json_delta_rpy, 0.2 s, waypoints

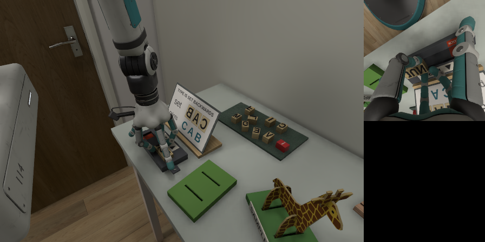R 388 196 38, 3 -5 -100, 97 26 2, 27, tips 0 -22 147, 100 -32 140, 12 16 145, -13 20 146, -100 -33 140. Base. Camera 267 -270 482, 31 73 -61, 89 -45 -7

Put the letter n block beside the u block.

{"arm": {"position": {"x": -0.2, "y": -0.5, "z": 0.0}, "grip": 0.08, "thumb": {"thumb_x": 0.0, "thumb_y": 3.6, "thumb_z": -1.6}, "index": {"index_x": 4.3, "index_y": -1.5, "index_z": -3.1}, "middle": {"middle_x": 0.7, "middle_y": 0.6, "middle_z": 0.1}, "ring": {"ring_x": 1.5, "ring_y": -4.6, "ring_z": -1.9}, "little": {"little_x": -4.3, "little_y": -1.5, "little_z": -3.1}}}
